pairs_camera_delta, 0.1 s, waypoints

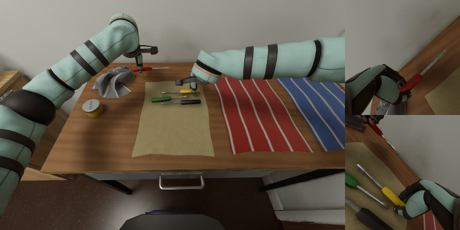R 84 -99 549, 0 59 81, 1 -81 59, 12, tips 14 29 104, 18 53 105, 4 54 105. L -134 -193 562, 0 59 81, 16 80 -58, 11, tips 13 -29 103, 17 -52 105, 4 -53 105. Base. Head 0 39. Camera 526, 0 -59 -81

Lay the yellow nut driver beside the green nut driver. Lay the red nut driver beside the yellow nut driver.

R: position x=+1 y=+8 z=+1 rotation rx=-0.1 ry=+0.3 rz=+0.4 grip=-12 thumb thumb_x=+2 thumb_y=+18 thumb_z=-7 index index_x=-1 index_y=-11 index_z=-4 middle middle_x=+0 middle_y=-5 middle_z=-2 | L: position x=+0 y=+0 z=-1 rotation rx=-0.2 ry=-0.2 rz=-0.3 grip=-11 thumb thumb_x=+1 thumb_y=-16 thumb_z=-6 index index_x=+0 index_y=+11 index_z=-3 middle middle_x=+0 middle_y=+5 middle_z=-3 | base forward=+1 left=+0 turn_left=+0.0 | head pan=-0.7 tilt=-0.1
